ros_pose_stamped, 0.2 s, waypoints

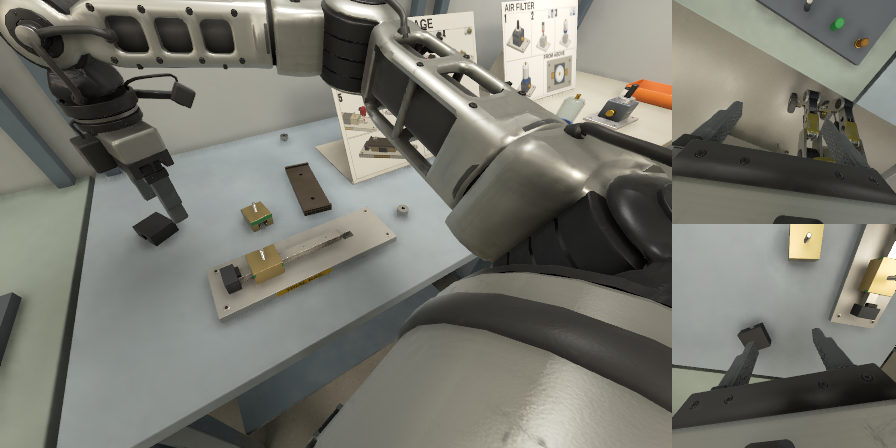R 493 -77 95, -1 0 -100, -99 -15 1, 76. L 271 330 155, 1 1 -100, 0 -100 -1, 110. Base. Head -44 45. Camera 99 -56 345, 51 -49 -71, -69 -72 0
right_pose: {position: {x: 0.4928, y: -0.0774, z: 0.0948}, orientation: {x: 0.759, y: -0.652, z: -0.003, w: 0.002}}
right_gripper: {position: 0.0759}
left_pose: {position: {x: 0.2706, y: 0.3304, z: 0.1551}, orientation: {x: -1.000, y: 0.000, z: -0.003, w: 0.005}}
left_gripper: {position: 0.1100}
base: {forward: 0.0000, left: 0.0000, turn_left: 0.000}
head: {pan: -0.768, tilt: 0.784}

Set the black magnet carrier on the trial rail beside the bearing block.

right_pose: {position: {x: 0.5505, y: -0.0534, z: 0.0755}, orientation: {x: 0.794, y: -0.608, z: 0.002, w: -0.002}}
left_pose: {position: {x: 0.2705, y: 0.3301, z: 0.1551}, orientation: {x: -1.000, y: 0.000, z: -0.001, w: 0.000}}
base: {forward: -0.0004, left: 0.0001, turn_left: 0.000}
head: {pan: -0.766, tilt: 0.783}
